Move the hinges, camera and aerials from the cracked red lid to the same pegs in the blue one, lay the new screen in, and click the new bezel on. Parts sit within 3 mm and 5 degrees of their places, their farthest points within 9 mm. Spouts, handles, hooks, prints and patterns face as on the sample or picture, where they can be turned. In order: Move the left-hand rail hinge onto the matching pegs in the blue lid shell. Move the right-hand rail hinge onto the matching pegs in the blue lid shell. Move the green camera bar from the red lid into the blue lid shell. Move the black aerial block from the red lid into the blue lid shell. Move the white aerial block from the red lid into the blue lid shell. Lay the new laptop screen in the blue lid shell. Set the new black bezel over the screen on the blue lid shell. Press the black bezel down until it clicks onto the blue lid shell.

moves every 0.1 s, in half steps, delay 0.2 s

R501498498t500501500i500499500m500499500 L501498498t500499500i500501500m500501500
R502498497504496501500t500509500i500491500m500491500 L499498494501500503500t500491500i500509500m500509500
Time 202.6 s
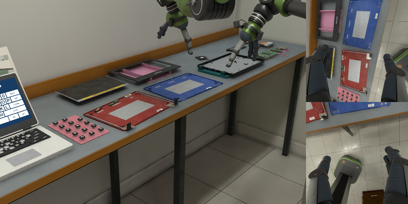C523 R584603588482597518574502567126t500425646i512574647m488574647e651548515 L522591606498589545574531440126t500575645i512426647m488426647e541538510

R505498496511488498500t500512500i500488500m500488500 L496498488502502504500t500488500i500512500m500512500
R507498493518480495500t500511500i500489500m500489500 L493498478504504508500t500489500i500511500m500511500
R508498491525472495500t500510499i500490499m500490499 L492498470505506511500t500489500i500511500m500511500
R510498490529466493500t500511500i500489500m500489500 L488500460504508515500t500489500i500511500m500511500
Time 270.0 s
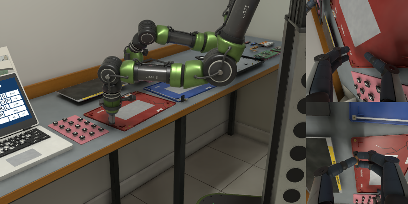C523 R483638628498600500578502438001t500491629i512509631m488509632e585592626 L459645563484565575513576437036t500527645i512474646m488474646e551589520

R589532603502516500500
R574542585502514500500
R557546565502512500500
R532538538502508500500
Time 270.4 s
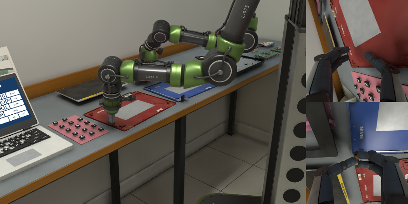C523 R497642645497600500572502431001t500491629i512509631m488509632e598592626 L459645563484565574513576437036t500527645i512474646m488474646e551589520

R516524518 L503520497
hold
R500504500
hold
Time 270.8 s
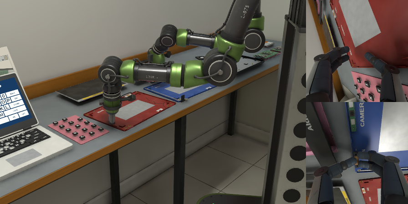C523 R503647652497600501569503428001t500491629i512509631m488509632e602592625 L459645563484565574513576437036t500527645i512474646m488474646e551589520

hold
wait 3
R497500497 Lt500529501
hold
hold
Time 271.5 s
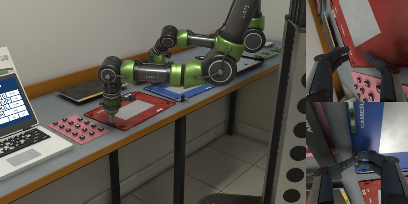C523 R503648652497600501569503428001t500491629i512509631m488509632e602592625 L459645563484565574513576437036t500527645i512474646m488474646e551589520

hold
R497506497496500501500 Lt500529502
R497510497491500502500
R497514497
R499514498
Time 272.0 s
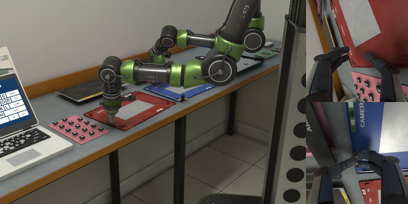C523 R503648651497600500569502428001t500491629i512509631m488509632e602592625 L459645563484565574513576437036t500527645i512474646m488474646e551589520

R498514500498498500500t500505497
R498512500
R498512500
R499512498500500500500 Lt500529501
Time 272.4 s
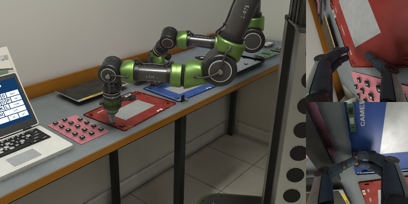C523 R503650651496600497569501428001t500491629i512509631m488509632e601592624 L459644563484565574513576437036t500527646i512474646m488474646e551589520

R499514498
R500516498
R500514498
Ri500497499
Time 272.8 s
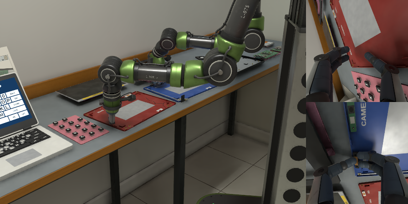C523 R502652651496600497570501428001t500490629i512508630m488509631e601592624 L459644563483565575513576437036t500527646i512474646m488474646e551589520

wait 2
R500500498
R502490499
R502480499498500500500
R500474500 Lt500529500
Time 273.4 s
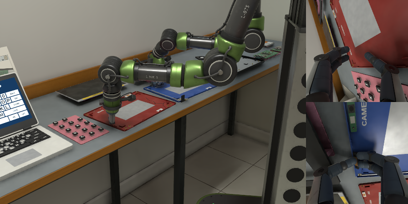C523 R502652651496600497569501428000t500490629i512508630m488508631e601592624 L459644563483565575513576437036t500527646i512474646m488474646e551589520

R500478500
R500486500
hold
R499496498
